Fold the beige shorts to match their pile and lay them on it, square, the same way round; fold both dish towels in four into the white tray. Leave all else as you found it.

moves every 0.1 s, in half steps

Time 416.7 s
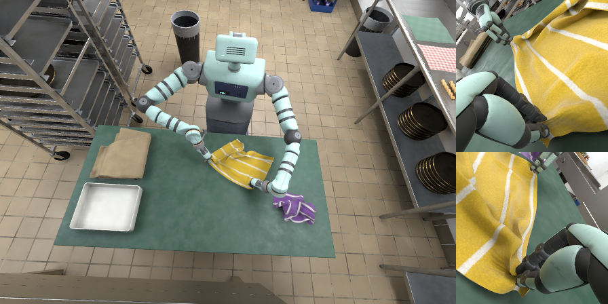C563 R486774375505600494563493422000t512533605i519541605m504543605e404716427 L552774337493600503590508456000t512470604i517459605m504461605e600726390

R499486504500496500500 L500486510500496500500
R497474508500494500500 L502474518500492500500
R497466510500492500500 L505466523500492500500
R496462512500490500500 L504462525500490500500
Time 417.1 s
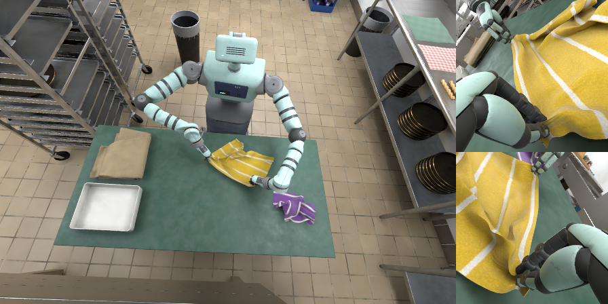C563 R486768376505600495566493426000t512533605i519541605m504543605e403712428 L552768340493600503592507461000t512470604i517459605m504461605e606725392

R495460514500490500500 L504460525500490503500
R495458514498490499500 L505458528500488503500
R495456514500490497500 L505456531502488501500
R494454515501488498500 L503452534502488501500
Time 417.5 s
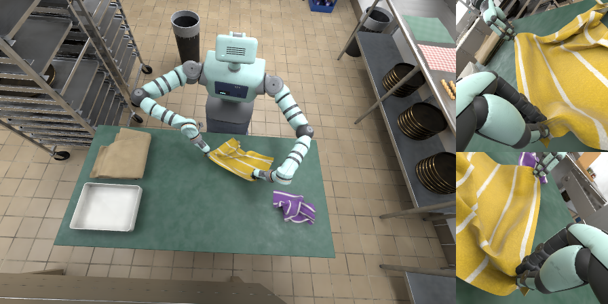C563 R484759379506600495572492431000t512534605i519541605m504543605e400706430 L553759346492600502595508470000t512470604i517459605m504461605e615722396

R496452517500486500500 L503450537502486501500
R496450519498486499500 L507450539502486501500
R495448521498486499500 L505450541500486503500
R493448520498486499500 L504448542500484503500
